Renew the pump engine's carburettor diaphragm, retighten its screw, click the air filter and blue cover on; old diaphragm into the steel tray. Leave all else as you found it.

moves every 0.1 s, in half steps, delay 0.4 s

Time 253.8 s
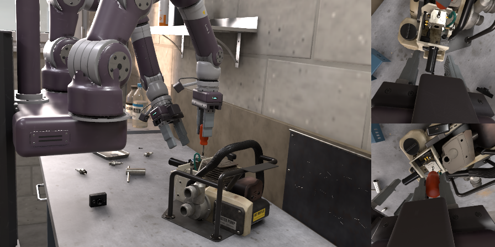C512 R523572552499600500561501421025e493468511 L505587567544582463435501424050e454477573

R500498498500390498500
R498498498500390500500
R498498498498392500500
R498498498500392500500
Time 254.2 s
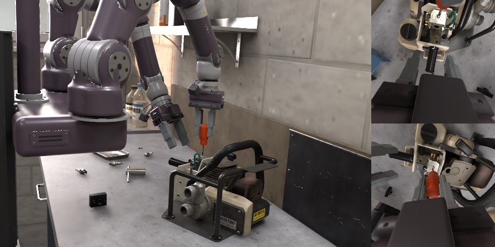C512 R523572551500600500600500491025e493468511 L505587567544582463435501424050e454477573

R498498498500392500500
R500498498500392500500
R500498498500392500500
R498498498502390500500
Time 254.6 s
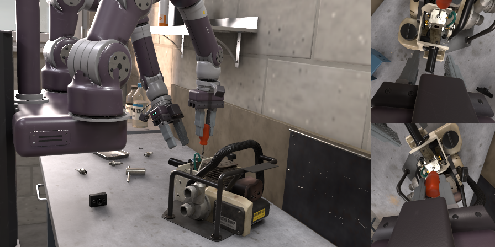C512 R523572551499600500574501568025e493468511 L505587567544582463435501424050e454477573

R498498498502390500500
R498498498500392500500
R498500498500400500500
R498504498500438500500
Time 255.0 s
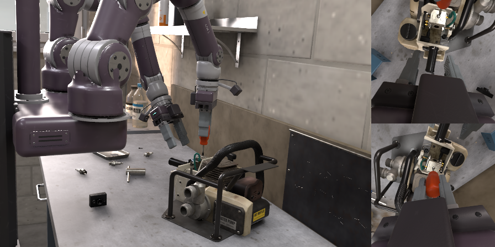C512 R523572551500600500500500600025e493468511 L505587567544582463435501424050e454477573

R498508496500486500500
R500506498502542500500
R500504498502586500500
R500504498500606500500
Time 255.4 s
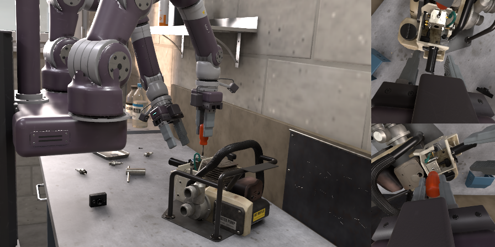C512 R523573551500600500437500578025e493468511 L505587567544582463435501424050e454477573

R500504498500612500500
R500504498500612500500
R500504496500612500500
R498504496500610500500
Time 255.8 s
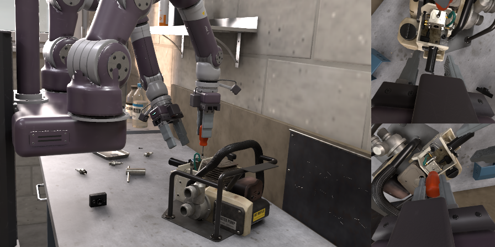C512 R523573551500600500484500599025e493468511 L504587567544582463435501424050e454477573

R498504496498612500500
R498504496498612500500
R498504496500610500500
R498504496500610500500
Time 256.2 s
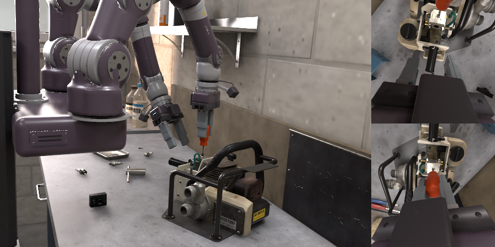C512 R523573552500600501562500578025e493468511 L505587567544582463435501424050e454477573

R498504496500610502500
R498504496500610502500
R498504496500604500500
R496504496500566500500
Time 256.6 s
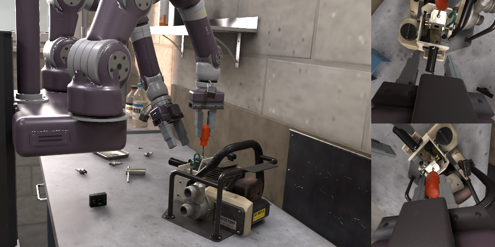C512 R523573552500600500600500507025e493468511 L505587567544582463435501424050e454477573

hold
hold
hold
R498504496500548502500
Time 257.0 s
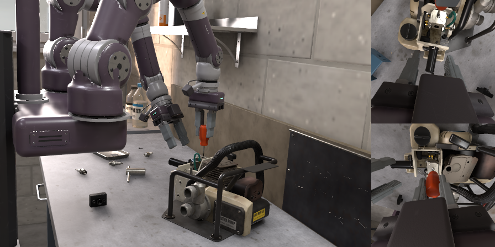C512 R523573552501600500582500443025e493468511 L505587567544582463435501424050e454477573

R496504496500594502500
R496504496500610502500
R496504496500610502500
R496504496500610502500
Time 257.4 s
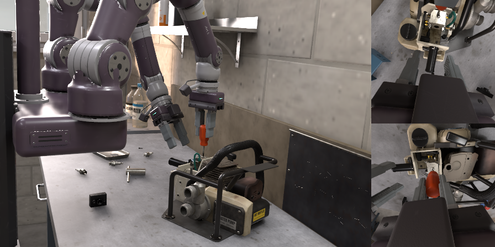C512 R523573552500600501572500431025e493468511 L505587567544582463435501424050e454477573

R496504498500610500500
R496504498500612500500
R498504498502610502500
R498504498502610502500
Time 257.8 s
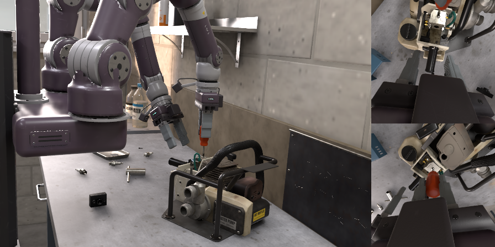C512 R523573551500600500499500400025e493468511 L505587567544582463435501424050e454477573

R498504498502610500500
R498504498500612498500
R498504498500612500500
R500504498502612500500
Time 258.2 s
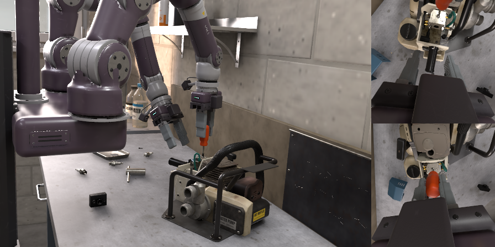C512 R523573551500600500426500433025e493468512 L505587567544582463435501424050e454477573

R500504498502604498500
R500504498500566498500
hold
hold
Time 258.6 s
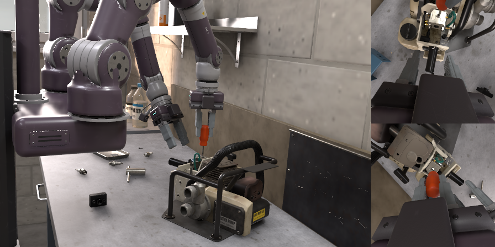C512 R523573551500600500400500510025e493468511 L505587567544582463435501424050e454477573

hold
R498498496
R498494496500496500500
R500494498500460500500
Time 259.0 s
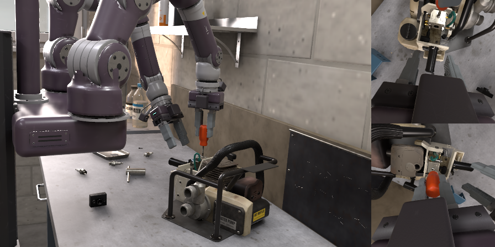C512 R523573552500600500407500537025e493468512 L505587567544582463435501424050e454477573

R498496498500420500500
R498496498500404500500
R498498498500402500500
R498498498500400500500
R498498498500400500500
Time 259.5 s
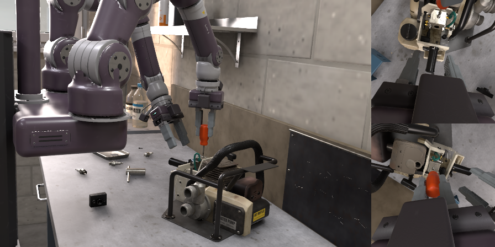C512 R523573551500600500400500507025e493468511 L505587567544582463435501424050e454477573

R500498498500400500500
R500498498500400500500
R498498498500400500500
R498498498500402500500
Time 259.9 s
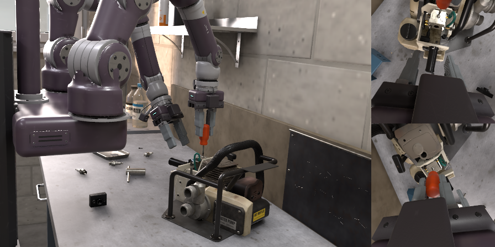C512 R523572551500600500423500437025e492468511 L505587567544582463435501424050e454477573

R498498498498402500500
R498498498498400500500
R498500498500400500500
R498500496500400500500
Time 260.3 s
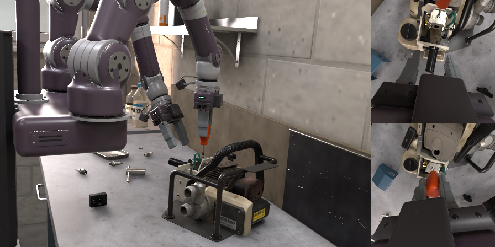C512 R523572551500600501488501401025e493467511 L505587567544582463435501424050e454477573

R498498496500400500500
R500498498500408500500
R500504498500444500500
R498508498500488500500
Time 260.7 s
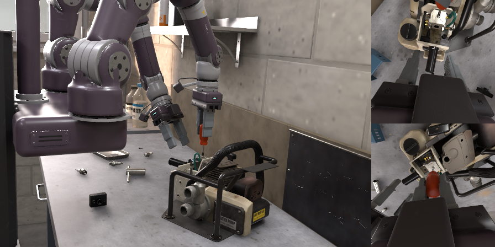C512 R523573551500600500560500420025e493468511 L505587567544582463435501424050e454477573

R498506498500542500500
R498504498500586500500
R498504498500606500500
R498504498500612500500
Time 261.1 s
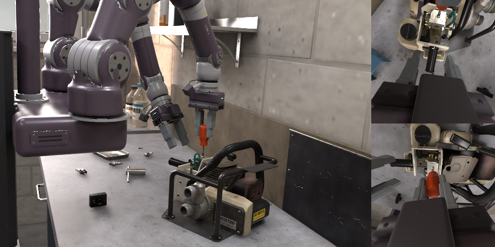C512 R523573551500600500587500451025e493468511 L505587567544582463435501424050e454477573

R498504498502612500500
R498504498502610500500
R498504500502610500500
R498504500502610500500
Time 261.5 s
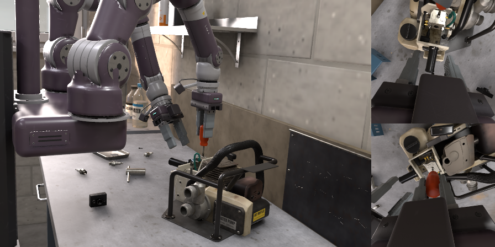C512 R523573551500600499533499406025e493468512 L505587567544582463435501424050e454477573

R498504500502610500500
R498504500502610498500
R498504500502612498500
R498504500502612500500
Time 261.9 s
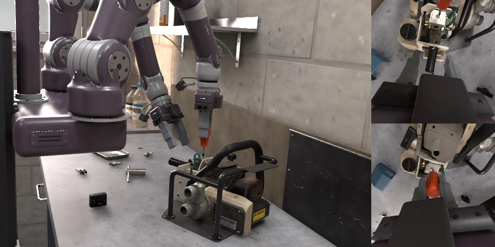C512 R523573551500600499453499412025e493468512 L505587567544582463435501424050e454477573

R500504500502610500500
R500504498502604498500
R500504498500566498500
R498504498500524500500
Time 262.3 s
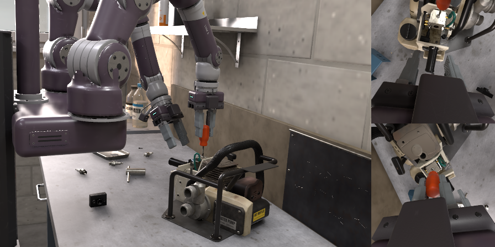C512 R523573551500600500403500474025e493468512 L505587567544582463435501424050e454477573

hold
hold
R498498498
R498494498500494500500
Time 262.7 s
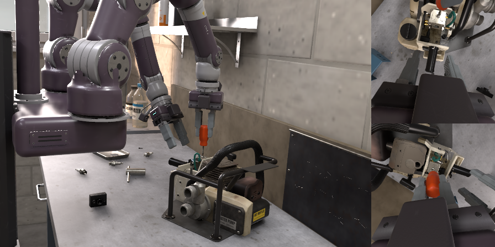C512 R523573551500600500403500523025e493468512 L505587567544582463435501424050e454477573

R498492498500458500500
R498494498500420500500
R498498498500402500500
R498498498500398500500
R500498498500400500500
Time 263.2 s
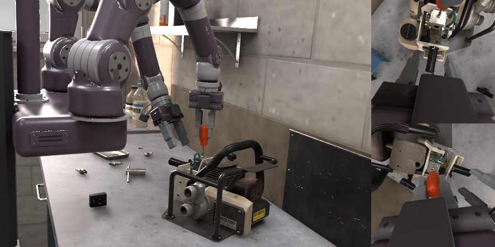C512 R523573551500600500401500517025e493468511 L505587567544582463435501424050e454477573

R500498498500400500500
R498498498500398500500
R498498498500398500500
R498498496500398500500
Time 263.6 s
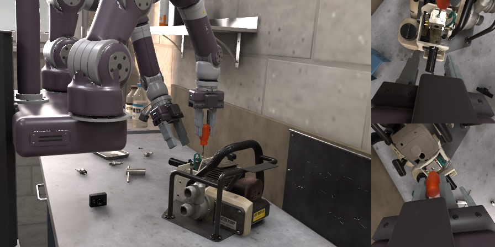C512 R523572551500600500416500446025e493468511 L505587567544582463435501424050e454477573

R498498496500398500500
R498498498500398500500
R500498498498398500500
R500498498498400500500
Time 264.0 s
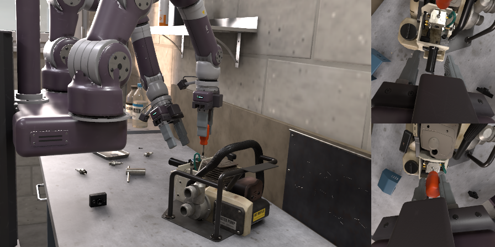C512 R523572552500600500477500403025e493467511 L505587567544582463435501424050e454477573

R498500498500400500500
R498500498500398500500
R498498498500398500500
R498498498500398500500
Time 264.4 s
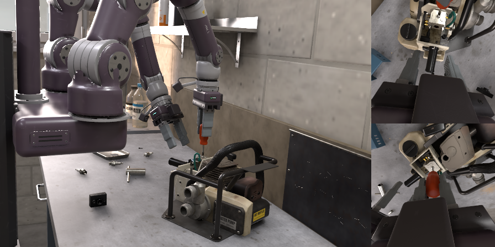C512 R523572551500600500552500415025e493468511 L505587567544582463435501424050e454477573

R498498498500398500500
R498498498500398500500
R500498498500398500500
R500498498500400500500
